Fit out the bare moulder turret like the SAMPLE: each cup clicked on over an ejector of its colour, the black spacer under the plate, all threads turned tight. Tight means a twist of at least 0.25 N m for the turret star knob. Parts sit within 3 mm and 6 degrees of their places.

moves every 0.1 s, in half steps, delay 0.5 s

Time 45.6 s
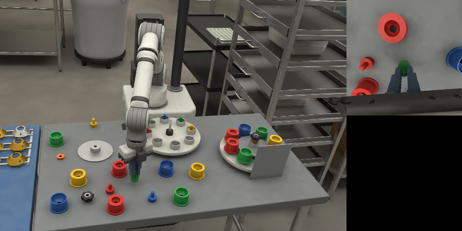C531 R489709504500600500581500559011e492609588

R533484601
R533488599
R530496589
R525502575
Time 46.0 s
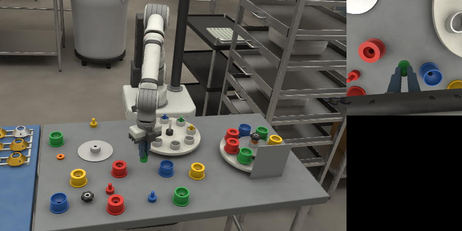C531 R496702526500600500581500559011e496594608

R516510550
R509514529
R503512512
R502504504
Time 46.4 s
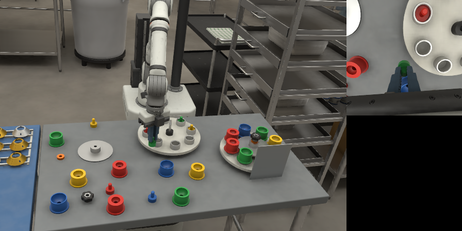C531 R503699546500600500581500559011e498587624

hold
hold
R500504498
R502510498
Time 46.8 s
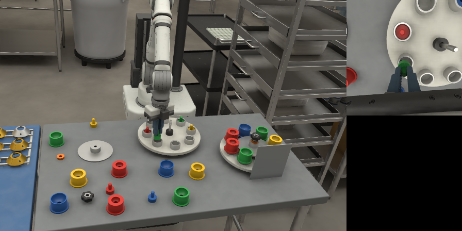C531 R506701555500600500581500559011e498585629

R502522500
R500532500
R500532500
R500526498
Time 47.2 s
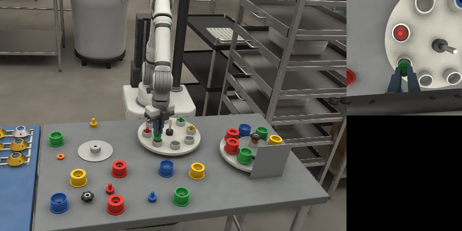C531 R506701556500600500581500559011e498585629

R500514500
hold
hold
R500500500500500500540
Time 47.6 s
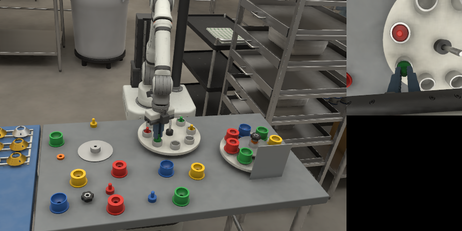C531 R506707555500600500581500559011e499587625

R500498500500500500540
R500498500500500500540
R500496500500500500538
R500494500
R500488500
